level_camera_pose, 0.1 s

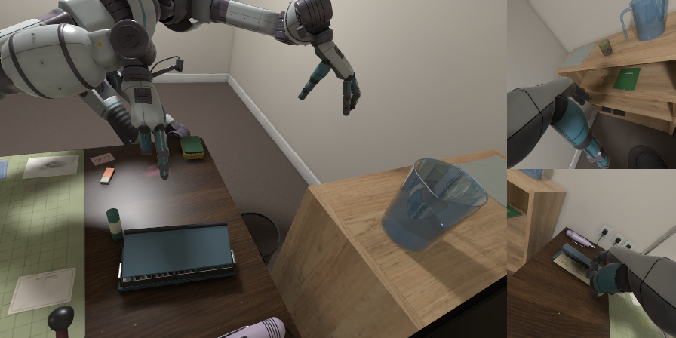R -167 439 530, 4 100 -9, 31 -9 -95, 0, tips 44 96 117, 40 136 149, 8 50 80. L 285 338 774, 0 100 0, -94 0 35, 119, tips 22 14 152, 30 -130 154, 6 -130 154. Camera 606, 12 63 76, 98 -18 0
R458610382504600491531491405000t500500500i500500500m500500500 L571584444500600500406500535119t500500500i500500500m500500500

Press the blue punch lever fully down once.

done
